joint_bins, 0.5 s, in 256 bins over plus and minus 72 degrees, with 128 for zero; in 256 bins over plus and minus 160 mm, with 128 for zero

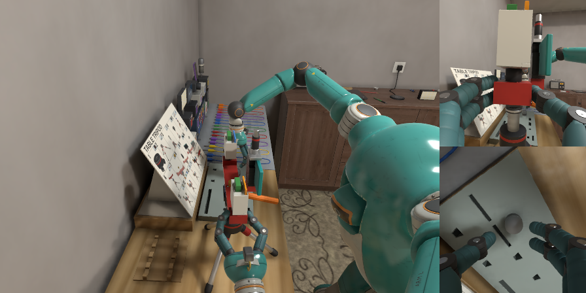R joints 118 93 -119 99 -72 64 50, 454 -439 93, -5 3 -100, -86 50 6, 42, tips 0 -30 145, 12 29 147, -12 29 147. L joints 94 82 -109 114 54 64 109, 445 120 275, 18 -92 34, -98 -19 -1, 35, tips 0 27 145, 12 -26 146, -12 -25 146. Torso joints 420. Base. Camera 453 655 747, 6 -88 -47, -100 -8 1

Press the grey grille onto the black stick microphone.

119 123 127 127 125 118 131 85 128 128 128 128 128 128 128 128 128 128 128 128 128 128 128 128 42 128 128 128 128 128 128 128 128 128 128 128 128 128
